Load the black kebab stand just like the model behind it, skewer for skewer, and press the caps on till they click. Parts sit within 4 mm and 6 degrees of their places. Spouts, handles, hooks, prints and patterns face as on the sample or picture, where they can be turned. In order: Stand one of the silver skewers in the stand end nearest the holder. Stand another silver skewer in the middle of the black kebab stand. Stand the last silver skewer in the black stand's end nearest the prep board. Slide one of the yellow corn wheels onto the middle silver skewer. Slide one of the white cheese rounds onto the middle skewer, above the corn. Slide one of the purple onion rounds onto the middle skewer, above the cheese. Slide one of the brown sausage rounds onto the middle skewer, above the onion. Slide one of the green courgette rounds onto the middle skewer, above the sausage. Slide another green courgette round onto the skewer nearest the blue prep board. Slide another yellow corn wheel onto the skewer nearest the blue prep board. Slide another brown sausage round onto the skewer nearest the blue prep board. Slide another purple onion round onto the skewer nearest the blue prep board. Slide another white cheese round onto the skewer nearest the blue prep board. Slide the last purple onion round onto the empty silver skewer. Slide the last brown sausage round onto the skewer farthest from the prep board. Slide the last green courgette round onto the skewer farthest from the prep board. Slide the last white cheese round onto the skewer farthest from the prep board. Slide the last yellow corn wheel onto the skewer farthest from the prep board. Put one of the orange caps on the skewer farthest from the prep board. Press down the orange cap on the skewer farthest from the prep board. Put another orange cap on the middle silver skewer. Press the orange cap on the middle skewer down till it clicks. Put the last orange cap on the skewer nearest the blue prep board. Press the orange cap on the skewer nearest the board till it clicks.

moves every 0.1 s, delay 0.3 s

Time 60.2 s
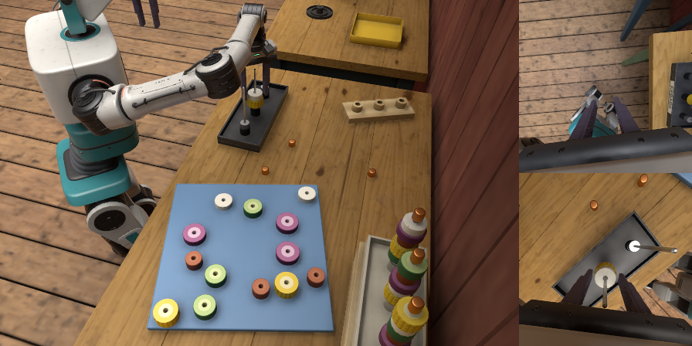C547 R495697518500600500406500465061e476630445 L409661566501600500597499477040e359614619

R500448493500501500500e490476501
R502453483500503500500e491480493
R505471467500506500500e495489476
R508488452500509500500e498498460
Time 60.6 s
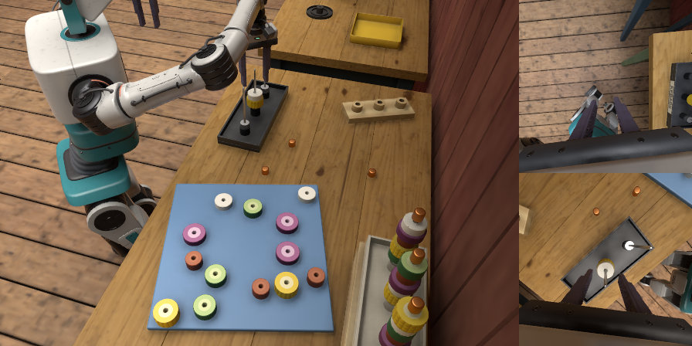C547 R495681518500600500406500465061e473623447 L409661566501600500597499477040e359614619

R509498445500510501500e497504453
R509501444499510501500e495506455
R508503445499508500500e493508456
R508506446499507500500e491511457
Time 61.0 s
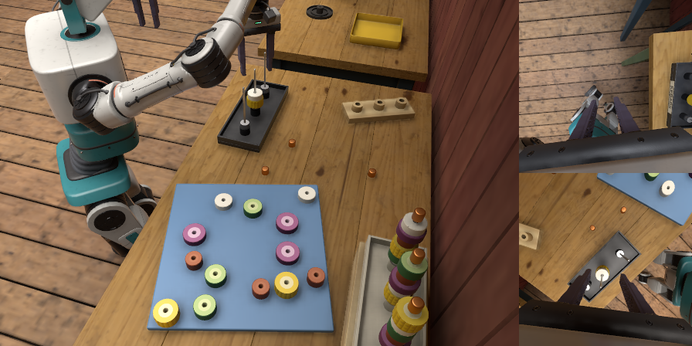C547 R497667505501600500404501473068e470618436 L409661566501600500597499477040e359614619

R508510446500509500500e489514458
R508513447500512500500e488516461
R508515447499512501500e486516464
R508516447499510501500
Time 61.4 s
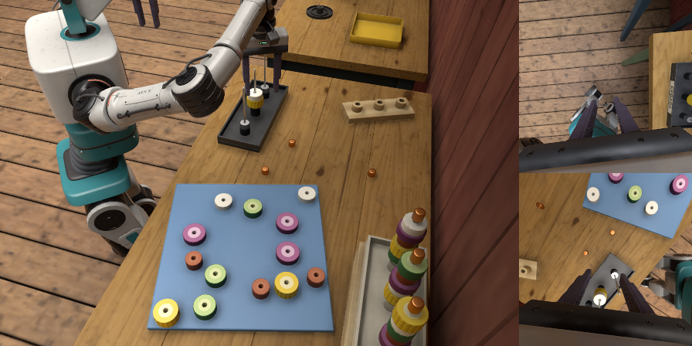C547 R501669480500600500401500486068e467622416 L409661566501600500597499477040e359614619

R508516448499509500500
R508516448499510500500
R507516447499510500500
R508516447500510500500
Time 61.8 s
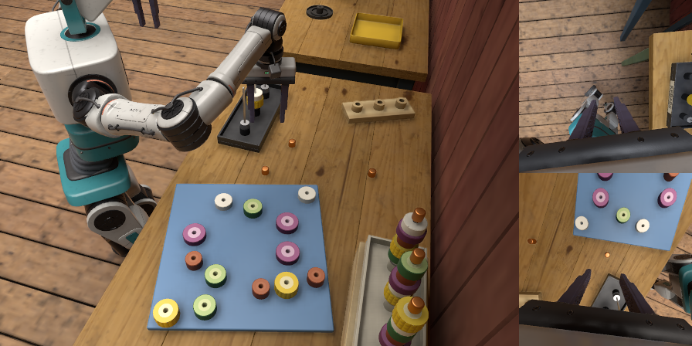C547 R504674460500600500400500501068e461629399 L409662566501600500597499477040e359614619

R508516448500509500500
R508516448499509500500
R508516447499510500500
R508516447499510500500
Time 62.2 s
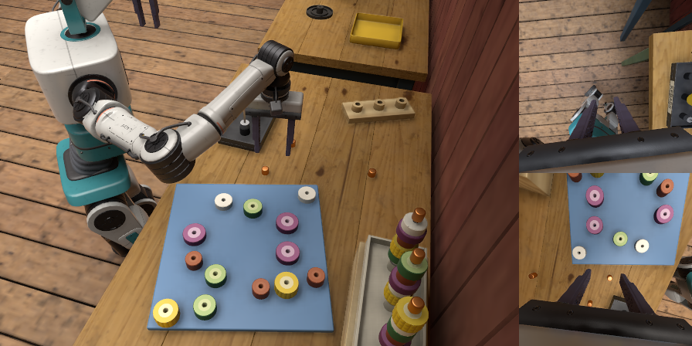C547 R507682434500600501402500517068e453638387 L409661566501600500597499477040e359614619

R508516447499509499500
R508515448499510499500
R508516450499512500500
R508517453499512500500
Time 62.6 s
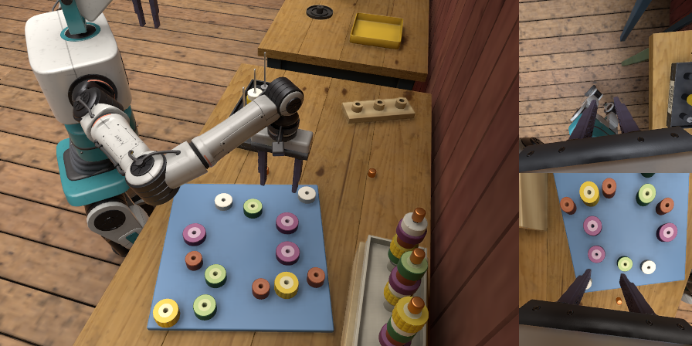C547 R511689411499600501405499531068e446645380 L409661566501600500597499477040e359614619

R506519461499508499500
R504520470
R503517483
R502513494
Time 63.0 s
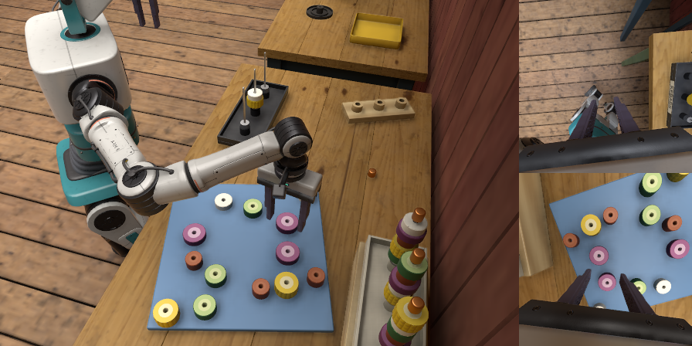C547 R514696389499600500412499547068e443649378 L409661566501600500597499477040e359614619

R500508500
R500504501500500500500
hold
hold
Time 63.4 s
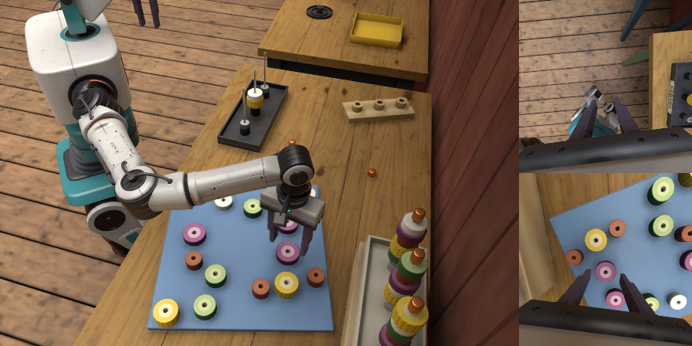C547 R515703380500600500413500549068e441651377 L409661566501600500597499477040e359614619

hold
R500509501
R499518501
R499521500
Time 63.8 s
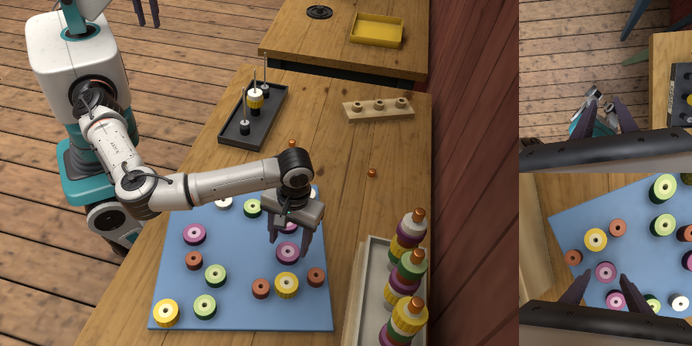C547 R515705380500600500413500549068e441651377 L409661566501600500597499477040e359614619

R500518500
R500510501
R500503501
R500500500
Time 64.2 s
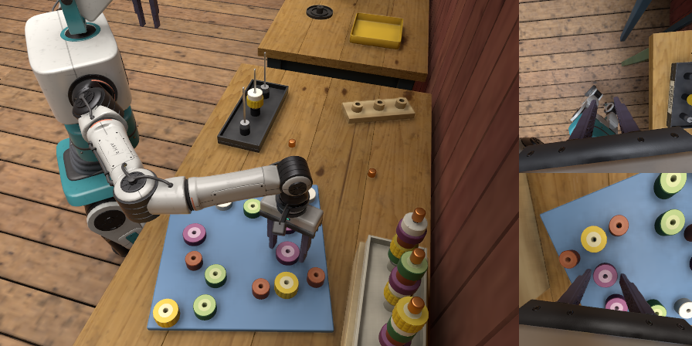C547 R515712381500600500413500549068e440652376 L409661566501600500597499477040e359614619

R500500499500500500497
hold
hold
hold
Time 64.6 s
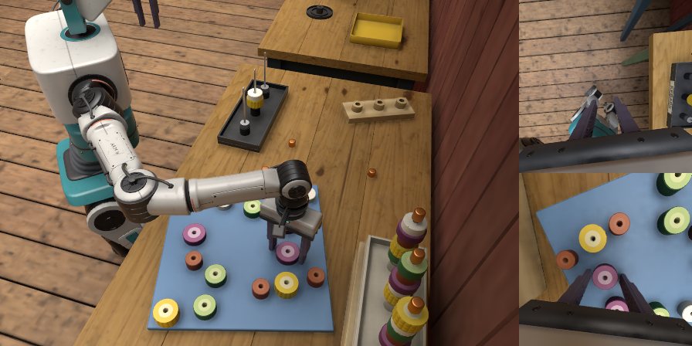C547 R515714381500600500413500549068e440652376 L409661566501600500597499477040e359614619

hold
R500500500500500500497
hold
R500500500500500500497
